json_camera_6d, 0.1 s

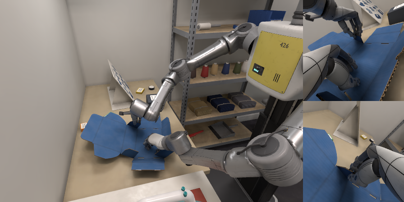R -99 129 1015, -9 79 60, -5 -61 79, 0, tips 17 43 134, 25 59 135, 8 56 135, -11 51 131. L 16 250 899, -11 68 72, 81 48 -33, 25, tips 15 -31 134, 25 -72 136, 7 -73 136, -11 -72 131. Base. Camera 700, 0 -86 -51
{"right": {"position": [-0.099, 0.129, 1.015], "rotation": [-0.995, -0.038, -0.091, -0.049, -0.608, 0.792], "gripper": 0.000, "thumb": [0.017, 0.043, 0.134], "index": [0.025, 0.059, 0.135], "middle": [0.008, 0.056, 0.135], "ring": [-0.011, 0.051, 0.131]}, "left": {"position": [0.016, 0.250, 0.899], "rotation": [0.575, -0.551, 0.605, 0.811, 0.482, -0.332], "gripper": 0.025, "thumb": [0.015, -0.031, 0.134], "index": [0.025, -0.072, 0.136], "middle": [0.007, -0.073, 0.136], "ring": [-0.011, -0.072, 0.131]}, "base": [0.000, 0.000, 0.000]}

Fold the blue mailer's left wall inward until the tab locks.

{"right": {"position": [-0.097, 0.130, 1.014], "rotation": [-0.999, -0.038, 0.011, 0.034, -0.675, 0.737], "gripper": 0.000, "thumb": [0.019, 0.061, 0.126], "index": [0.023, 0.048, 0.130], "middle": [0.006, 0.047, 0.131], "ring": [-0.011, 0.048, 0.130]}, "left": {"position": [0.015, 0.260, 0.903], "rotation": [0.576, -0.550, 0.605, 0.809, 0.489, -0.326], "gripper": 0.042, "thumb": [0.012, -0.014, 0.135], "index": [0.025, -0.072, 0.135], "middle": [0.006, -0.072, 0.135], "ring": [-0.011, -0.073, 0.132]}, "base": [0.000, 0.000, 0.000]}
